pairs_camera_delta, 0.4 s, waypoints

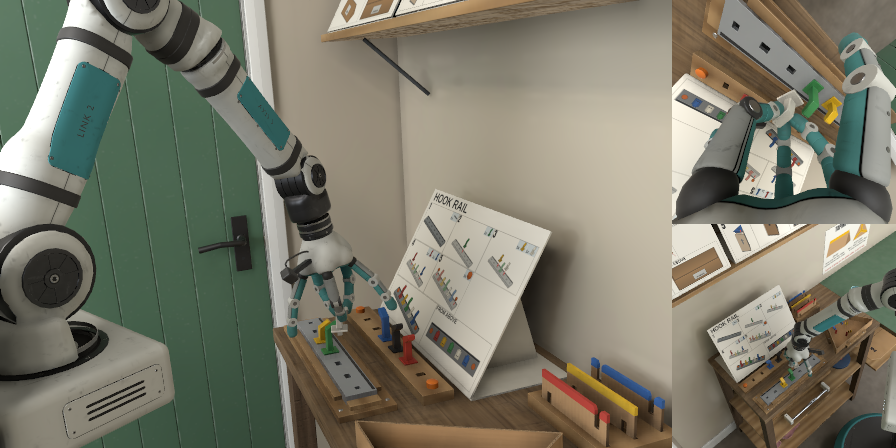R 9 155 1139, 27 92 28, -3 -28 96, 13, tips 0 -14 146, 89 -29 145, 9 13 146, -9 12 146, -89 -29 145. Base. Camera 548, -7 -97 -24

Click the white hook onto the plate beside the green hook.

position x=-4 y=+42 z=-4 rotation rx=-1.5 ry=-15.1 rz=-3.9 grip=-13 thumb thumb_x=+0 thumb_y=+9 thumb_z=-5 index index_x=+0 index_y=+0 index_z=+0 middle middle_x=-2 middle_y=-7 middle_z=-4 ring ring_x=+4 ring_y=-6 ring_z=-4 little little_x=+0 little_y=+0 little_z=+0 | base forward=+0 left=+0 turn_left=+0.0
